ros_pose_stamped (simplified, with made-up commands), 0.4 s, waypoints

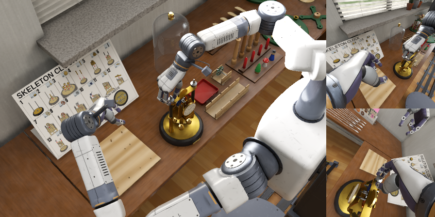R 491 69 257, 0 0 -100, 12 99 0, 17, tips 14 32 124, 25 64 125, 6 64 125, -10 40 59, -21 39 53. L 504 295 364, -24 -52 -82, -91 42 0, 21, tips 16 -22 124, 15 -72 126, 6 -43 74, -10 -40 66, -22 -39 59. Base. Camera -87 645 1322, 43 -40 -81, -70 -71 -2
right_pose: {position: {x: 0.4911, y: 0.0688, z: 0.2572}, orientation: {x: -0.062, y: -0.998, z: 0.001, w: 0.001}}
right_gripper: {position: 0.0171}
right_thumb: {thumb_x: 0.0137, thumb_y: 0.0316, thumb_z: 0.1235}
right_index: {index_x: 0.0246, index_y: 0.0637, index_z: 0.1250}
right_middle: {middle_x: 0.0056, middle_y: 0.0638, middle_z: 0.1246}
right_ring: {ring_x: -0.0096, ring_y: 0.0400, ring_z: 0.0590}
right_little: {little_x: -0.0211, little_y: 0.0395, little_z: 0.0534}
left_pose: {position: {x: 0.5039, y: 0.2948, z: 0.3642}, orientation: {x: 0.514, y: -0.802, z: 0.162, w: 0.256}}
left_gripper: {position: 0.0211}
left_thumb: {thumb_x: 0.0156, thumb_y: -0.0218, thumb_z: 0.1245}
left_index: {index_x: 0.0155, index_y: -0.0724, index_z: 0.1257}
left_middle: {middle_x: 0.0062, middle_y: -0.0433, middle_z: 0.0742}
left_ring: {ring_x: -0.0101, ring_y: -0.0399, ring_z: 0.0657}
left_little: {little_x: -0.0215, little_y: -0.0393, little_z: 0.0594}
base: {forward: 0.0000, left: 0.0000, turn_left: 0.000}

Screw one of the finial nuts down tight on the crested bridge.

right_pose: {position: {x: 0.4910, y: 0.0695, z: 0.2584}, orientation: {x: -0.336, y: -0.942, z: -0.001, w: -0.001}}
right_gripper: {position: 0.0021}
right_thumb: {thumb_x: 0.0184, thumb_y: 0.0538, thumb_z: 0.1155}
right_index: {index_x: 0.0220, index_y: 0.0521, index_z: 0.1213}
right_middle: {middle_x: 0.0059, middle_y: 0.0534, middle_z: 0.1200}
right_ring: {ring_x: -0.0097, ring_y: 0.0414, ring_z: 0.0570}
right_little: {little_x: -0.0210, little_y: 0.0402, little_z: 0.0524}
left_pose: {position: {x: 0.5042, y: 0.2952, z: 0.3637}, orientation: {x: 0.514, y: -0.802, z: 0.161, w: 0.256}}
left_thumb: {thumb_x: 0.0159, thumb_y: -0.0217, thumb_z: 0.1245}
left_index: {index_x: 0.0154, index_y: -0.0722, index_z: 0.1257}
left_middle: {middle_x: 0.0061, middle_y: -0.0435, middle_z: 0.0738}
left_ring: {ring_x: -0.0101, ring_y: -0.0400, ring_z: 0.0658}
left_little: {little_x: -0.0213, little_y: -0.0393, little_z: 0.0591}
